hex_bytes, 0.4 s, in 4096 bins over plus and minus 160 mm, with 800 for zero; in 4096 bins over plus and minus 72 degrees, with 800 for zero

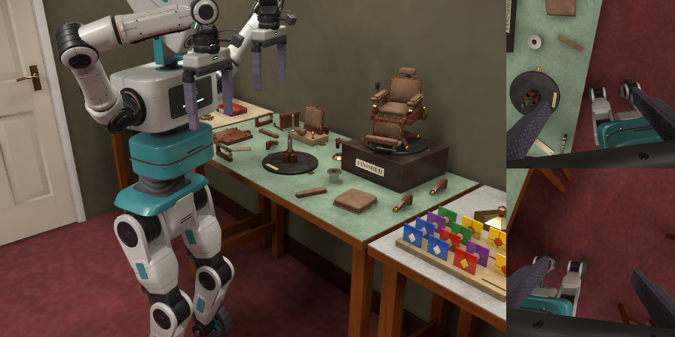R -118 364 1171, 0 100 0, -56 0 -83, 128. L 41 358 1500, 0 100 0, -55 0 -83, 128. Base. Camera 753, -1 40 92, 100 4 0

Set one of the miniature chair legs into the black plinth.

7FB8077FE800800800000804808807800800800000A7581185B
